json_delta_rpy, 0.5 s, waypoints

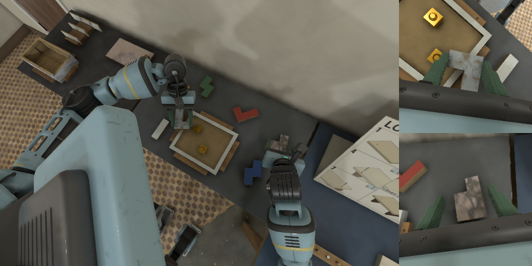R 622 -255 56, 71 17 -69, 24 -97 0, 75. L 520 93 68, -51 -26 -82, -48 88 1, 58. Base. Camera 370 -159 746, 21 24 -95, 52 -85 -10

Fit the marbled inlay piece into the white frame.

{"right": {"position": {"x": -0.1, "y": 0.1, "z": 0.2}}, "left": {"position": {"x": -3.1, "y": -26.2, "z": -1.3}, "rotation": {"roll": 0.5, "pitch": -0.1, "yaw": -21.5}, "grip": 0.45}, "base": {"forward": 0.0, "left": 0.1, "turn_left": 0.0}}
